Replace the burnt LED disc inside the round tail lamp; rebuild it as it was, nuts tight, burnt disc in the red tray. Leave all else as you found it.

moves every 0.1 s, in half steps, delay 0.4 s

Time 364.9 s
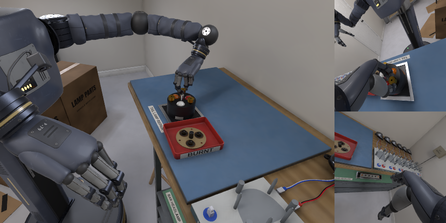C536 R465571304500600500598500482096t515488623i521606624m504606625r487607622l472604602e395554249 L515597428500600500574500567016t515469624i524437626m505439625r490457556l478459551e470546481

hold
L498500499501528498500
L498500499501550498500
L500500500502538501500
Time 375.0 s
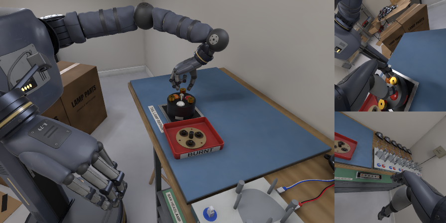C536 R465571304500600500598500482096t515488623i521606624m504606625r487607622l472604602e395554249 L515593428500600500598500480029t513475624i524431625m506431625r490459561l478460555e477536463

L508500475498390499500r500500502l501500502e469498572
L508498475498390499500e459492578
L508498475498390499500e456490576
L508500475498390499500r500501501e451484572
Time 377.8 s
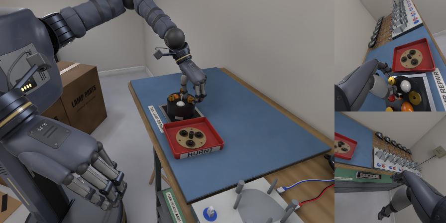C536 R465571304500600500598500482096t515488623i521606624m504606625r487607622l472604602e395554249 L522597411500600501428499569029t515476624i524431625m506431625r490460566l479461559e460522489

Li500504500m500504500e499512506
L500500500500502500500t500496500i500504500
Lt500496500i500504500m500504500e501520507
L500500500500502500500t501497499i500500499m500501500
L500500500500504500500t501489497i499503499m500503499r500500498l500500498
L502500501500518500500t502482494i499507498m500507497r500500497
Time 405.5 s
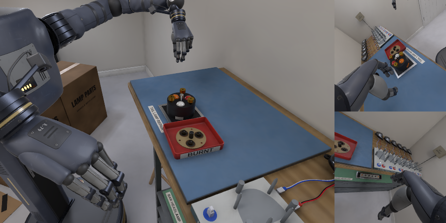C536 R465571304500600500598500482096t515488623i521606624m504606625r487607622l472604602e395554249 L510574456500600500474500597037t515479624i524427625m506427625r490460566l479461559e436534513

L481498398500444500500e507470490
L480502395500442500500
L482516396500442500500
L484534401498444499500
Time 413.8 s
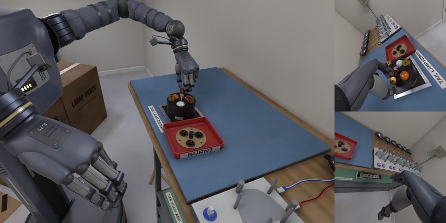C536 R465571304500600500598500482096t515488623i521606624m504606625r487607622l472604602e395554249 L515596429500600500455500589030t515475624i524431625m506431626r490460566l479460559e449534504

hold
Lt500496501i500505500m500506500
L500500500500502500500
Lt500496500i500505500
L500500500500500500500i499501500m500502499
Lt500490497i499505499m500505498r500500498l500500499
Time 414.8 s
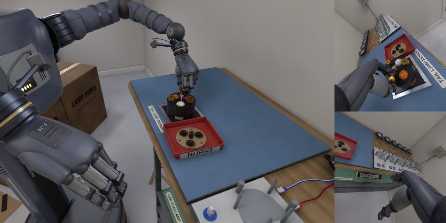C536 R465571304500600500598500482096t515488623i521606624m504606625r487607622l472604602e395554249 L515597428500600500455500589020t515471624i524435626m506437625r490460566l479460559e449534504

Lm500511496l501499498
Lr499500497l500500498
Lt502480492i498512496m501510496l500500498
L501498498500520500500t502485495i499509497m501507497r500499497l500500498
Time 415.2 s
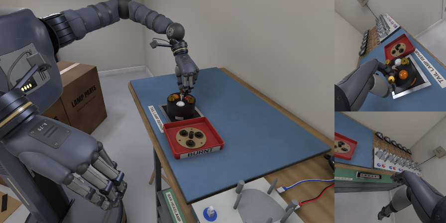C536 R465571304500600500598500482096t515488623i521606624m504606625r487607622l472604602e395554249 L515597429500600500455500589015t515468623i524437625m505439624r491460562l479460556e449534504

L501498498500556500500t501488496i499507498m500506498l500499498
L501498498500564500500t500489497m500505498r500499498
L499498497498538499500t497490497m500504498r499499498l500499499
Lm500503499l500499499
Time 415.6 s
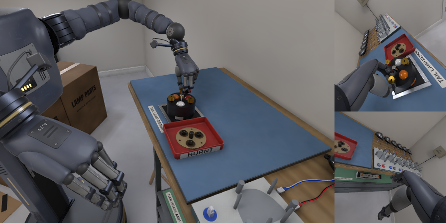C536 R465571304500600500598500482096t515488623i521606624m504606625r487607622l472604602e395554249 L515597429500600500457500590016t515468624i524436625m506439625r490460559l479460553e449534504

Lt494488496r500499499
Lt494486496i499508498r500498499
Lt493486496
L498500499502516501500t493487496
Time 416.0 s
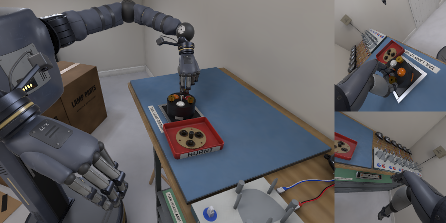C536 R465571304500600500598500482096t515488623i521606624m504606625r487607622l472604602e395554249 L516597428500600500489500599016t520469624i523436625m506441624r490458556l478458551e454537500

L498500499502544501500t492488496
L499500497500548500500t491490497i499507498
L499498497500528500500t491492497m501502499
Li500504499
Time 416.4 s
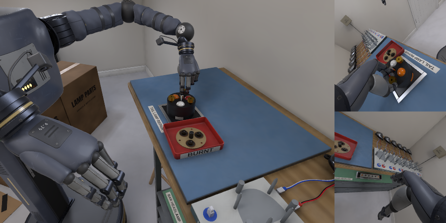C536 R465571304500600500598500482096t515488623i521606624m504606625r487607622l472604602e395554249 L515597429500600500490500599015t520468624i524436625m505440625r490457556l478458551e454538500

Lt491492497i500503499m501502499
Lt491491497
Lt496495499i500502499m500502499
Lt501500500i499500500m499500500
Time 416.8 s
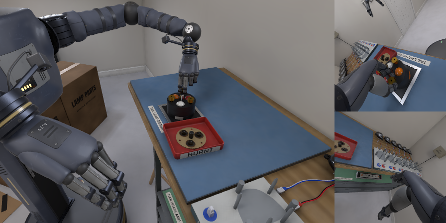C536 R465571304500600500598500482096t515488623i521606624m504606625r487607622l472604602e395554249 L515597428500600500515500599016t520470624i523438625m506439625r490457556l478458551e458539496

L503500499501498498500t500501500i500498500m500499500
Lt499503500i500497500m500497500
Lt498504500i500496500m500496500
Lt497504500i500496500m500494500r500501502l500501501
Lt496503500i500497500m500495500r500504504l501502505
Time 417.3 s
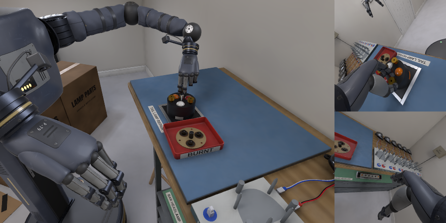C536 R465571304500600500598500482096t515488623i521606624m504606625r487607622l472604602e395554249 L515597428500600500515500599018t521471624i523437625m506438625r490457556l478458551e459539496

L499494502t496505500i500494500m500493500r500501505l500501503
L499478502r500501503l501501505
L497460510500496500500m500496500r500499504l500501504
L491444534500486500500
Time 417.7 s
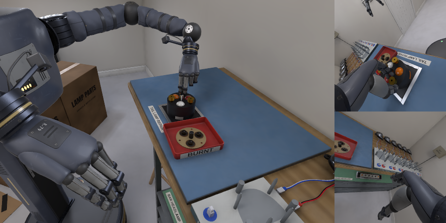C536 R465571304500600500598500482096t515488623i521606624m504606625r487607622l472604602e395554249 L516597428500600500514500599028t519475624i523432625m506433625r490458557l478459552e458539496

L487436563500474500500r500499503l500501502
L483438584499466502500r500500502
L481446592499464502500l501500501e427492554
L484452587500464500500r500501501
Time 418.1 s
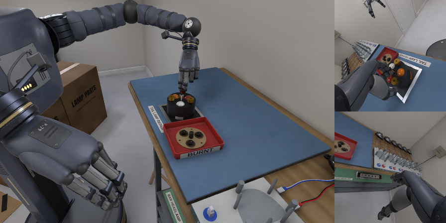C536 R465571304500600500598500482096t515488623i521606624m504606625r487607622l472604602e395554249 L515591430500600501512499599037t516479624i523427625m506427625r490459562l478460558e458538497

L486460570500470500500r500501501
L490474545502482501500
L497488523502490501500
L501496507
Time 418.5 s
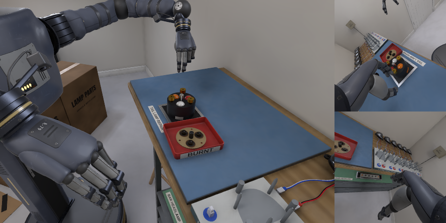C536 R465571304500600500598500482096t515488623i521606624m504606625r487607622l472604602e395554249 L512579448500600500487500599038t516480624i523427625m506427625r490459565l479461559e445536508

hold
L500500500
hold
hold
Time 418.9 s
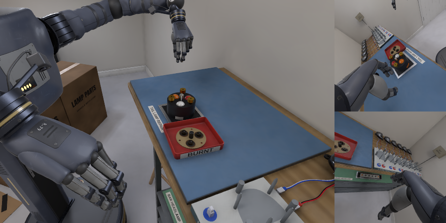C536 R465571304500600500598500482096t515488623i521606624m504606625r487607622l472604602e395554249 L510574456500600500474500597038t516480624i523427625m506427625r490460566l479461559e437536513

hold
hold
hold
hold
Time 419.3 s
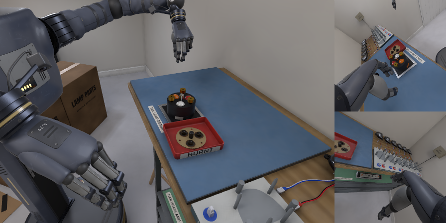C536 R465571304500600500598500482096t515488623i521606624m504606625r487607622l472604602e395554249 L510574456500600500474500597038t516480624i523427625m506427625r490460566l479461559e436536513

hold
hold
hold
hold
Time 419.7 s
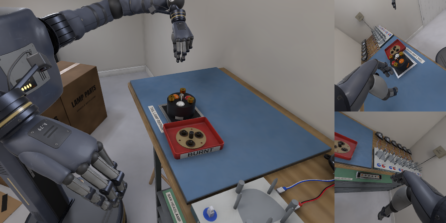C536 R465571304500600500598500482096t515488623i521606624m504606625r487607622l472604602e395554249 L510574456500600500474500597038t516480624i523427625m506427625r490460566l479461559e436536513

done
